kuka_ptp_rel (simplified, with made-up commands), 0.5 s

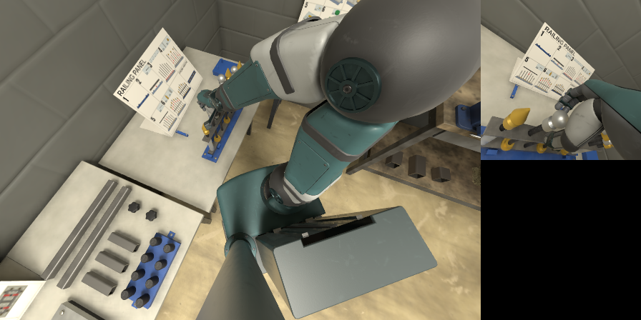R joints -21 -2 146 -6 -7, 425 150 251, 11 -3 -99, 89 44 9, 44, tips 15 17 124, 24 76 125, 7 77 125. Torso joints 648. Base. Camera -6 157 814, 35 -10 -93, -28 -96 0

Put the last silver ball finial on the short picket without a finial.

PTP_REL {A1 0.21, A2 -7.24, A3 -3.21, A4 11.29, A5 0.29}
GRIP(83.1)
SET_thumb({thumb_x 0.0, thumb_y -19.1, thumb_z 0.0})
SET_index({index_x 0.1, index_y 20.1, index_z 0.0})
SET_middle({middle_x 0.0, middle_y 20.3, middle_z 0.1})
